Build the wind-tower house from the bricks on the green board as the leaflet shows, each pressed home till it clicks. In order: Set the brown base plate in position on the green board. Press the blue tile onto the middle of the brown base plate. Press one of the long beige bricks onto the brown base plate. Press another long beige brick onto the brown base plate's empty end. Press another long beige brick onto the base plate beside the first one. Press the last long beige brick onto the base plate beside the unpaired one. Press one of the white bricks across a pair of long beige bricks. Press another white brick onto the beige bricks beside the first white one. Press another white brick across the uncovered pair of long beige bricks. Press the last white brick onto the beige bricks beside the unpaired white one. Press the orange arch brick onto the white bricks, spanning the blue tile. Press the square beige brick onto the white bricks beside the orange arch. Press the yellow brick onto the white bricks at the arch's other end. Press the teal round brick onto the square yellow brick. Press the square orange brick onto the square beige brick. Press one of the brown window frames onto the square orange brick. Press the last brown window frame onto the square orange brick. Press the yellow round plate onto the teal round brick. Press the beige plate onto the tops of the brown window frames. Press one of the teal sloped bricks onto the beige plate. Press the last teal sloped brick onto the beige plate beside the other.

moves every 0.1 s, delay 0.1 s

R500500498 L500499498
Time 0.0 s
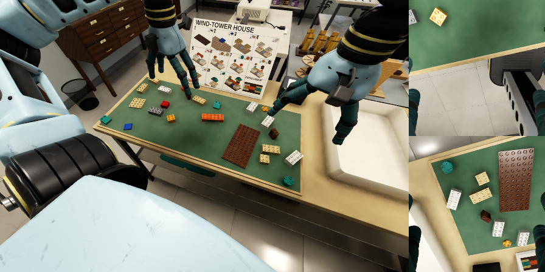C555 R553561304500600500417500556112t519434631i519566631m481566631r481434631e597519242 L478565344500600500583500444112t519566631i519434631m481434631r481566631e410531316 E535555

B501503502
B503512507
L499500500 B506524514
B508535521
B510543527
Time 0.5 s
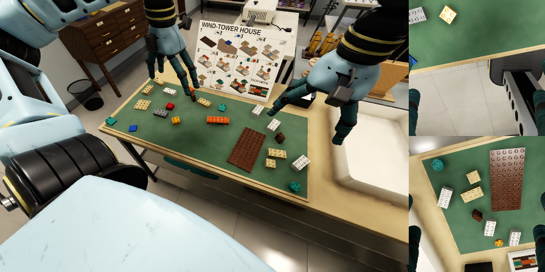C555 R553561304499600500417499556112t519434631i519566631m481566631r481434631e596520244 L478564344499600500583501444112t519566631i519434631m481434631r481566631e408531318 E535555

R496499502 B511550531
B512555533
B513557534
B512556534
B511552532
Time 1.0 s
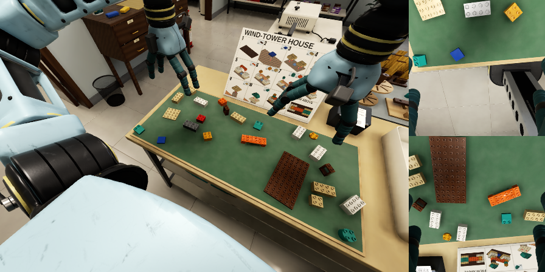C555 R553561304500600500417500556112t519434631i519566631m481566631r481434631e599519238 L478565344500600500583500444112t519566631i519434631m481434631r481566631e413531315 E535555

B510546529
B509538524
B507528517
B504517510
hold
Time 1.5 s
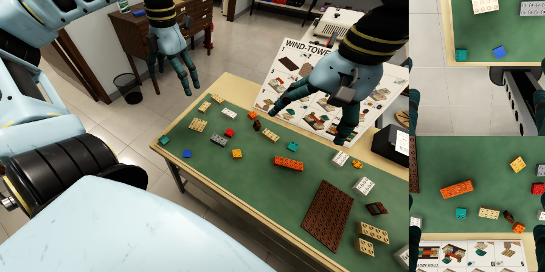C555 R554561303500600499417500556112t519434631i519566631m481566631r481434631e599519240 L478565343500600499583499444112t519566631i519434631m481434631r481566631e412531315 E535555

hold
hold
hold
hold
hold
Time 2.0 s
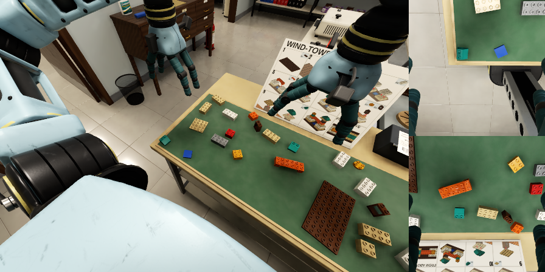C555 R553561304500600500417500556112t519434631i519566631m481566631r481434631e597519243 L478565344500600500583500444112t519566631i519434631m481434631r481566631e409531317 E535555

hold
hold
hold
hold
hold
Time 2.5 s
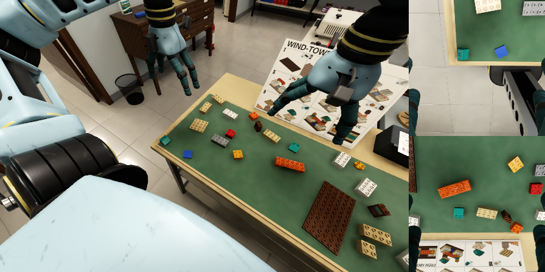C555 R553561304500600500417500556112t519434631i519566631m481566631r481434631e597519242 L478565344500600500583500444112t519566631i519434631m481434631r481566631e410531317 E535555

E496500
E477500
E446499
E413498
E391498
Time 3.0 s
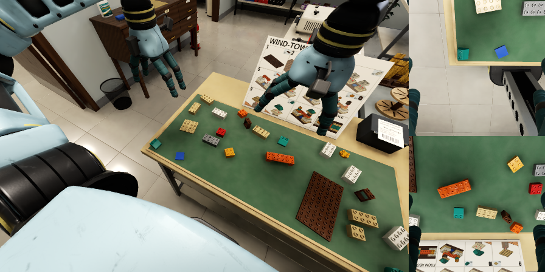C555 R543561310500600500411500545112t519434631i519566631m481566631r481434631e595519255 L463565340500600500589500455112t519566631i519434631m481434631r481566631e399531304 E527555

E387498
E402499
E434499
hold
hold
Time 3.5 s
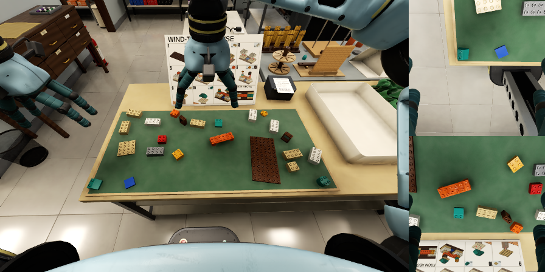C554 R499561321500600500400500495112t519434631i519566631m481566631r481434631e571520298 L415565308500600500600500505112t519566631i519434631m481434631r481566631e377531245 E498554

hold
hold
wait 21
L502500499500501500500
L503503499500506500500
L505509500500515501500
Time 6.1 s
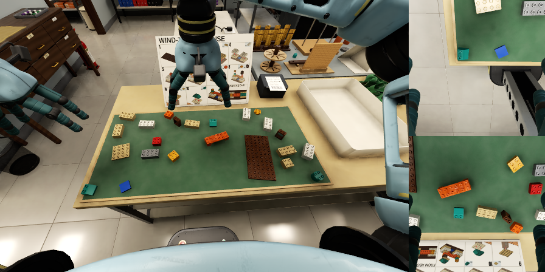C554 R497561321500600500400500493112t519434631i519566631m481566631r481434631e569520300 L413565305500600500600500507112t519566631i519434631m481434631r481566631e377531241 E496554

L507516500499525501500
L509523500499536501500e499509508
L512529499499547501500e497515508
L514534498499556501500e497518509
L515538496498564500500e497520509
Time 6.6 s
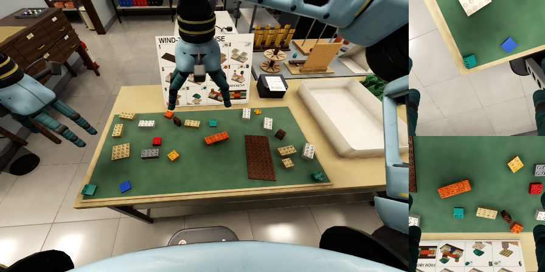C554 R497561321500600500400500493112t519434631i519566631m481566631r481434631e569520300 L416574306498600498593501464112t519566631i519434631m481434631r481566631e376534243 E496554

L517541493498570499500e497522507
L518543491498574499500e497523506
L518542488499576498500e497523502
L518540486499576498500e496522499
L517537485499574497500e497520498
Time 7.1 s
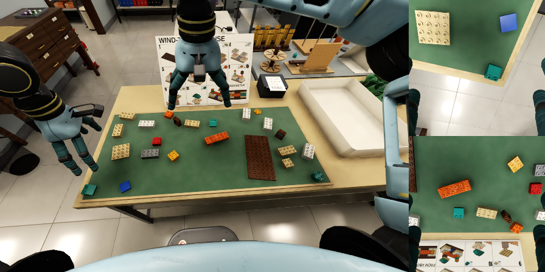C554 R497561321500600500400500493112t519434631i519566631m481566631r481434631e569520300 L422590303497600498522499402112t519566631i519434631m481434631r481566631e375542246 E496554

L516534484499571498500e497517497
L515530484500566498500e497516496
L513525484500558498500e497514495
L511520486500549498500e497512496
L509515488501539498500
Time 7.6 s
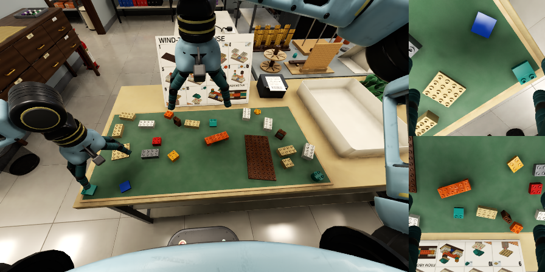C554 R497561321500600500400500493112t519434631i519566631m481566631r481434631e569520300 L428603297499600499436499424112t519566631i519434631m481434631r481566631e374549245 E496554

L507510491501529499500
L504506494
L503502497500509500500
hold
L501500499
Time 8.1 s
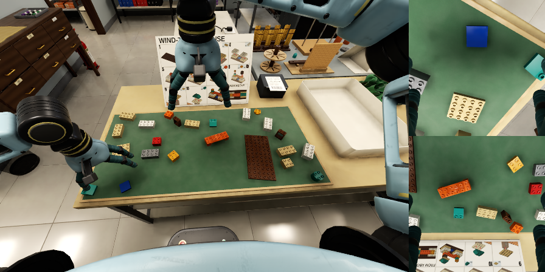C554 R497561321500600500400500493112t519434631i519566631m481566631r481434631e569520300 L430607295500600500415500448112t519566631i519434631m481434631r481566631e374551243 E496554

hold
hold
hold
L501499499
hold
L502498498
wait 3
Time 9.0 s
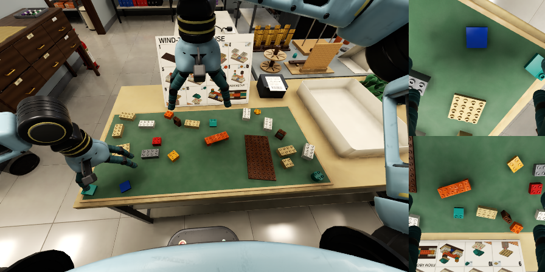C554 R497561321500600500400500493112t519434631i519566631m481566631r481434631e569520300 L430607294500600500414500448112t519566631i519434631m481434631r481566631e374551243 E496554

R506502499t500504500i500496500m500496500r500504500 L501504499t500495500i500505500m500505500r500495500
R512506500500501500500t500512500i500488500m500488500r500512500 L501511499t500488500i500512500m500512500r500488500
R522512500500502500500t500512500 L501522499t500488500i500512500m500512500r500488500
R532519501500503500500t500511500i500489500m500489500r500511500 L501531499t500489500i500511500m500511500r500489500
R542526502500503500500t500511500i500490500m500490500r500510500 L502537499t500489500i500511500m500511500r500489500
R550532502500504500500t500511496i500489498m500489498r500511498e546517491 L502538499t500489496i500511498m500511498r500489498
